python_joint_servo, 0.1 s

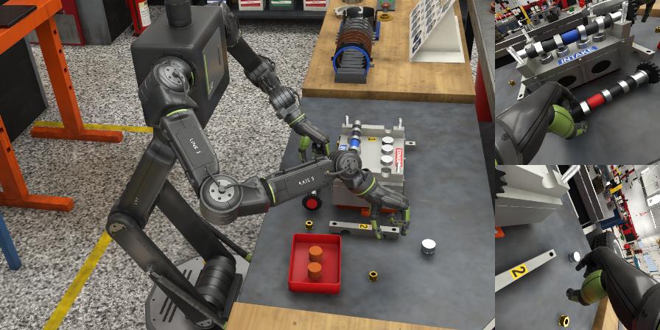R joints 49 46 -56 91 36 -59 14, 592 -279 70, 14 -29 -95, 92 39 2, 27, tips 14 18 125, 15 75 126, 6 44 74, -10 41 66, -22 39 59. L joints 17 37 -57 127 6 -69 75, 362 48 17, 1 -36 -93, -100 1 -2, 19, tips 15 -23 124, 15 -71 125, 7 -44 74, -10 -40 66, -21 -39 59. Torso joints 462. Base. Camera 560 -1371 1026, -23 79 -57, 97 22 -7
right.servo_j([0.858, 0.795, -0.977, 1.585, 0.620, -1.036, 0.245])
right.gripper.move(0.027)
right.move_thumb(0.014, 0.018, 0.125)
right.move_index(0.015, 0.075, 0.126)
right.move_middle(0.006, 0.044, 0.074)
right.move_ring(-0.010, 0.041, 0.066)
right.move_little(-0.022, 0.039, 0.059)
left.servo_j([0.294, 0.641, -1.000, 2.211, 0.105, -1.200, 1.310])
left.gripper.move(0.019)
left.move_thumb(0.015, -0.023, 0.124)
left.move_index(0.015, -0.071, 0.125)
left.move_middle(0.007, -0.044, 0.074)
left.move_ring(-0.010, -0.040, 0.066)
left.move_little(-0.021, -0.039, 0.059)
torso.move(0.462)
base.move(0.000, 0.000, 0.000)

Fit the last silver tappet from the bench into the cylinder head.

right.servo_j([0.963, 0.618, -1.005, 1.302, 0.599, -0.997, 0.184])
right.move_thumb(0.015, 0.018, 0.125)
right.move_little(-0.021, 0.039, 0.060)
left.servo_j([0.293, 0.642, -1.000, 2.210, 0.104, -1.198, 1.311])
left.move_index(0.015, -0.070, 0.125)
left.move_ring(-0.010, -0.040, 0.065)
